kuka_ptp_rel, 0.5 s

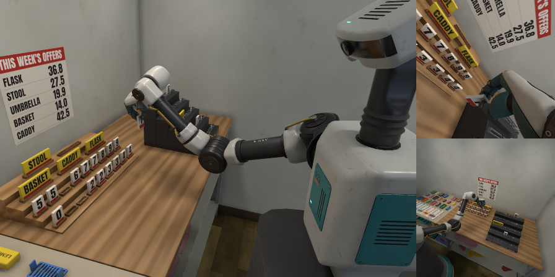R joints 58 24 79 -6 -93 -13, 602 -508 216, -9 -45 -89, 97 -22 2, 3, tips 15 37 124, 24 56 125, 6 56 125, -10 43 56, -22 42 51. Torso joints 267. Base. Camera 317 429 619, 1 -90 -44, -99 -6 9

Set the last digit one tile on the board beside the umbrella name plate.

PTP_REL {A1 0.24, A2 14.82, A3 -5.17, A4 13.60, A5 5.44, A6 -4.41}
GRIP(0.0)
